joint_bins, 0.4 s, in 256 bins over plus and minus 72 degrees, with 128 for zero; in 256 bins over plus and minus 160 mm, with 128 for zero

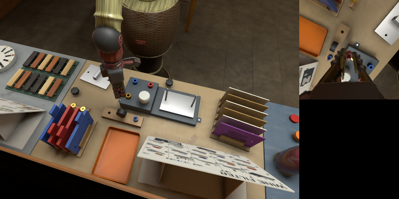R joints -2 20 35 88 0 36 64, 609 19 138, 2 0 -100, -88 -47 -2, 19. Torso joints 285. Base. Camera 983 227 785, -49 -10 -87, -23 97 2

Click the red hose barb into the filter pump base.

115 114 133 143 128 122 141 0 128 128 128 128
